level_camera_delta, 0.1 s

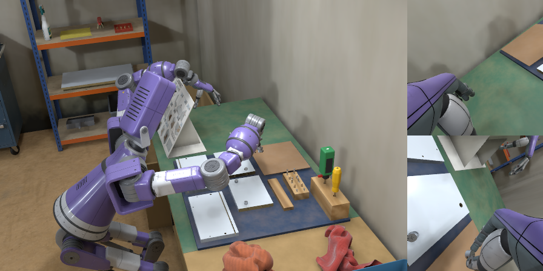R 177 1060 1742, 43 89 13, -40 5 92, 2, tips 14 35 125, 16 60 125, 7 44 68, -10 42 59. L -46 985 2057, 0 100 0, -98 0 -19, 96, tips 15 12 123, 21 -106 124, 4 -106 125, -13 -107 122. Base. Camera 1999, -3 49 87, 100 6 0

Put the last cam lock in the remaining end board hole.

R473500527500482500498t501505499i501495499m500500500r500500500 L500501500 B500500500
